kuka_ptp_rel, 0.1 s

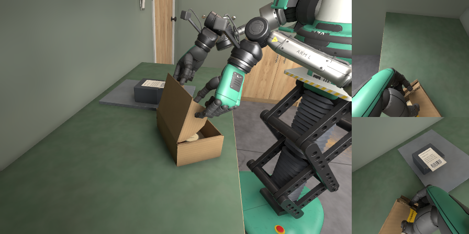R joints 56 36 -55 109 36 -94 150, 550 -92 181, 47 55 -69, 23 -83 -51, 21, tips 15 23 124, 15 74 125, 6 44 74, -10 40 66, -22 39 59. L joints 59 35 -57 108 37 -94 149, 551 86 179, 44 -55 -71, -24 -83 50, 18, tips 15 -23 124, 15 -68 125, 6 -43 74, -10 -40 66, -21 -39 60. Torso joints 293. Base. Camera 747 516 425, -26 -82 -51, -96 29 2

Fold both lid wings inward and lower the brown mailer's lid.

R: PTP_REL {A1 -1.42, A2 1.49, A3 -0.61, A4 1.86, A5 -1.91, A6 2.33, A7 -0.12}
R: GRIP(17.4)
R: SET_index({index_x 0.0, index_y -1.0, index_z -0.3})
L: PTP_REL {A1 -1.39, A2 1.02, A3 -1.00, A4 2.25, A5 -3.01, A6 1.29, A7 1.49}
L: GRIP(14.6)
L: SET_index({index_x -0.9, index_y -1.4, index_z -0.2})
